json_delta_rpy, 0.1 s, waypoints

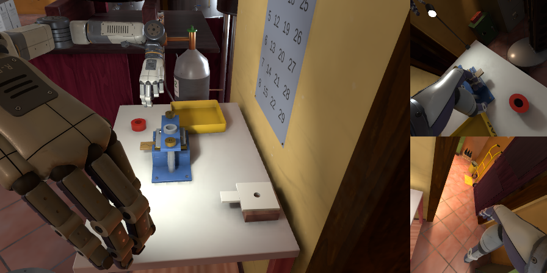R 624 -35 399, 0 0 -100, 100 0 0, 96, tips 15 -12 123, 21 106 124, 4 106 125, -13 107 122, -28 104 102. L 280 599 142, 1 1 -100, -33 94 1, 39, tips 15 -20 125, 24 -74 125, 6 -73 125, -10 -40 67, -21 -39 59. Base. Camera 785 -161 598, -30 77 -56, 92 38 3

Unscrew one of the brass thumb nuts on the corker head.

{"right": {"position": {"x": -0.1, "y": 0.2, "z": 0.0}}, "left": {"position": {"x": 42.0, "y": -10.5, "z": 15.5}, "rotation": {"roll": 0.0, "pitch": 0.6, "yaw": -38.8}, "grip": 0.41, "thumb": {"thumb_x": 0.1, "thumb_y": 0.2, "thumb_z": 0.1}, "index": {"index_x": 0.0, "index_y": 0.8, "index_z": -0.4}, "middle": {"middle_x": 0.0, "middle_y": 0.6, "middle_z": -0.4}, "ring": {"ring_x": -0.1, "ring_y": -0.1, "ring_z": -0.6}, "little": {"little_x": 0.2, "little_y": 0.0, "little_z": 0.5}}, "base": {"forward": -0.2, "left": -0.1, "turn_left": 0.0}}
